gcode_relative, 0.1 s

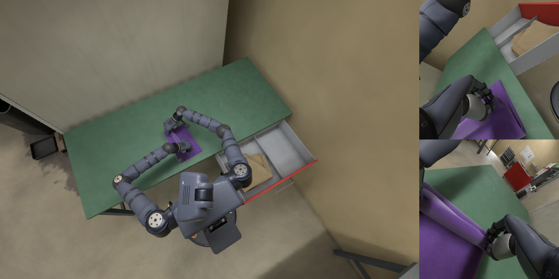R 630 -41 897, 12 3 -99, -9 100 2, 4, tips 16 40 123, 21 60 126, 4 59 125, -12 53 122, -27 55 109. L 429 -72 906, 0 -2 -100, -10 99 -2, 5, tips 15 -39 123, 22 -59 126, 4 -59 126, -12 -54 122, -28 -54 110. Base. Camera -20 26 2183, 33 -20 -92, -50 -87 1

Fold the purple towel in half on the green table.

T1 G91 G1 X0.1 Y-1.2 Z-1.4 A0.0 B0.0 C0.0 S0.0
T2 G91 G1 X0.4 Y-2.3 Z-1.8 A0.0 B0.0 C0.0 S0.0
